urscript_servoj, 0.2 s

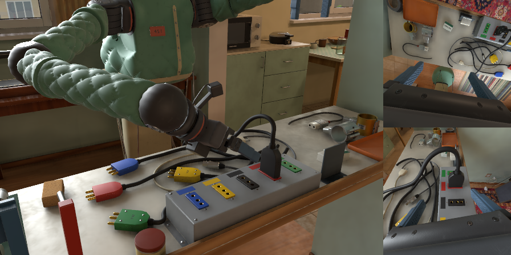R joints 79 43 -79 66 -49 72 91, 977 -267 1013, 1 78 -62, 98 12 17, 110. L joints 112 31 -94 87 -72 97 -123, 836 96 1275, 0 0 -100, 0 -100 0, 110. Torso joints 690. Camera 1478 -676 1338, -79 48 -39, 52 85 -1
servoj([1.3749, 0.7455, -1.3808, 1.1445, -0.8635, 1.2492, 1.5928]) # right
rq_move(0) # right
servoj([1.9485, 0.5447, -1.6472, 1.5254, -1.2617, 1.7004, -2.1527]) # left
rq_move(0) # left
set_torso([0.690])

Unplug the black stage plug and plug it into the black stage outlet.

servoj([1.4227, 0.7121, -1.4311, 1.1132, -0.8722, 1.2541, 1.6873]) # right
set_torso([0.689])
